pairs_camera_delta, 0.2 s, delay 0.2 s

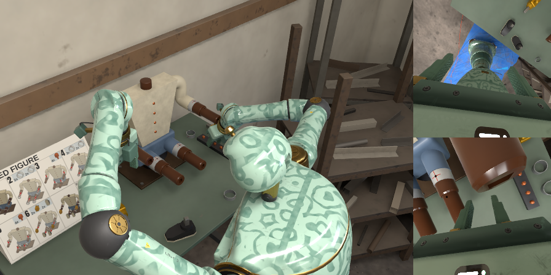R 29 17 1760, -32 46 83, 84 -28 47, 37. L -212 100 1096, -2 79 61, 41 -55 73, 110. Base. Camera 1268, 2 -79 -61

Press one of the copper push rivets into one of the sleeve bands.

R: position x=+89 y=+17 z=+60 rotation rx=-14.9 ry=+13.3 rz=-1.7 grip=-11 | L: position x=+0 y=+0 z=+0 | base forward=+0 left=+0 turn_left=+0.0
